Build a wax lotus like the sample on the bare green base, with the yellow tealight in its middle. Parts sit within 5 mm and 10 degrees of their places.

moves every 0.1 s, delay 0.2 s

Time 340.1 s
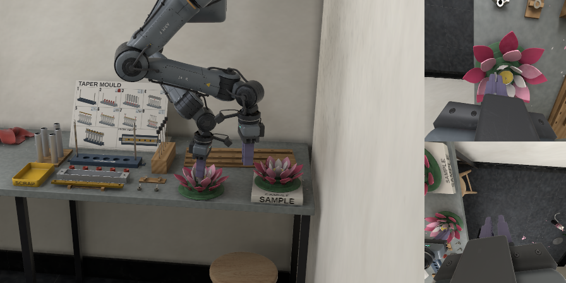C521 R529666643500600500512500401015e444587641 L491706709491600505520497598004e444595743

L498503497508500492500
L498503497506500493500e506504500
L499503497505500495500e508505501
L499503498503500498500
L500502498501500500500
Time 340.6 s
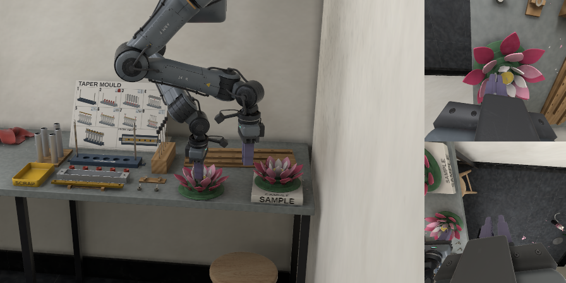C521 R529666643500600500512500401015e444587640 L491707708502598517519483597004e447597743

Le503502502
hold
hold
L500501499500500500511
hold
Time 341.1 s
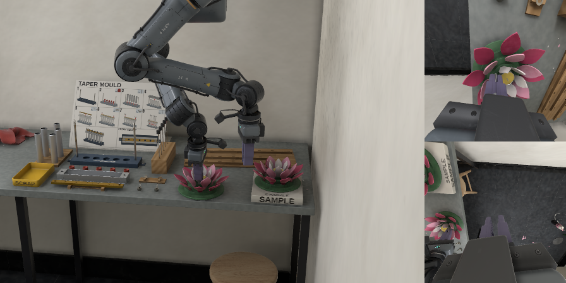C521 R529666643500600500512500401015e444587641 L491708708503598520519480596004e449598743

hold
hold
hold
hold
L499499500
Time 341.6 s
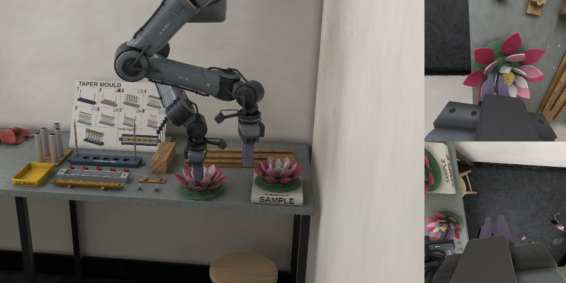C521 R529666643500600500512500401015e444587641 L491708707503598520519480596015e449598742

L499493499
L499486497
L499479496
L500474497499500500500
L500468504495500501500e483494518
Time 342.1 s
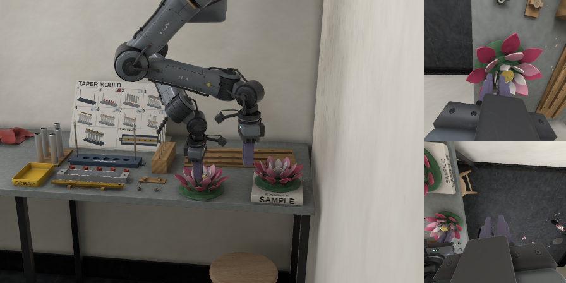C521 R529666643500600500512500401015e444587641 L490702706503598519519480596015e446596743

L502465514491500501500e479493531
L502465517490500502500e478491533
L502469515491500502500e482491528
L503476511493500501500
L502483508495500501500
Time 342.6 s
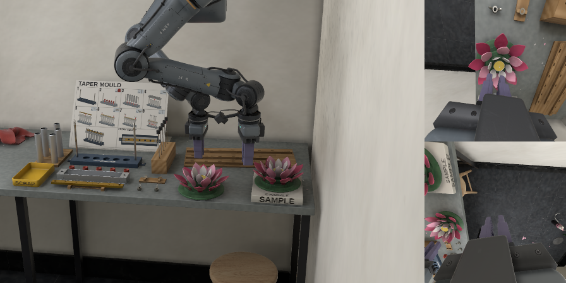C521 R529666643500600500512500401015e444587640 L491684712501600505519495598015e436592756

L501492504
hold
L500500500
hold
hold
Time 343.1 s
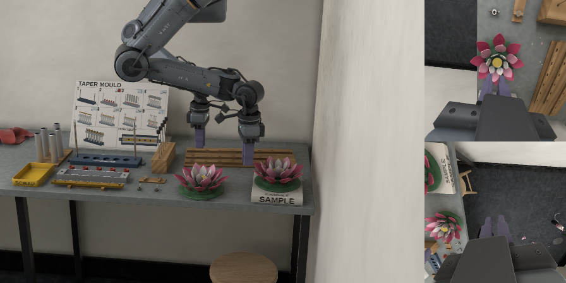C521 R529666643500600500512500401015e444587640 L491680714500600500519500598015e434590759

hold
hold
hold
hold
hold
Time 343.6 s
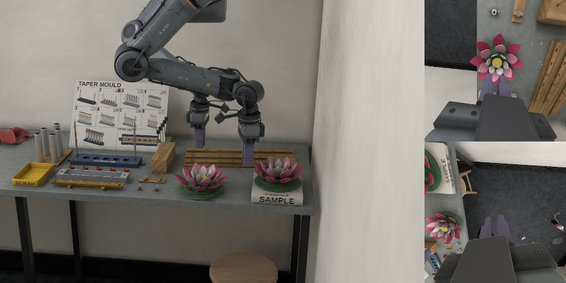C521 R529666643500600500512500401015e444587640 L491680714500600500519500598015e434590759

hold
hold
hold
hold
hold
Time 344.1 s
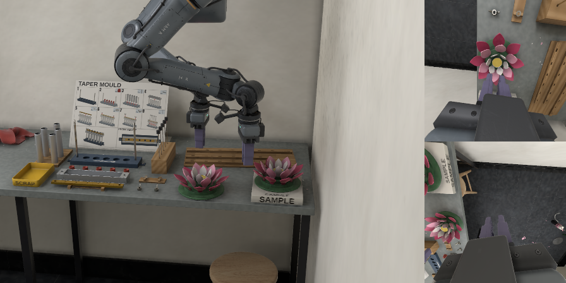C521 R529666643500600500512500401015e444587640 L491680714500600500519500598015e434590759

done
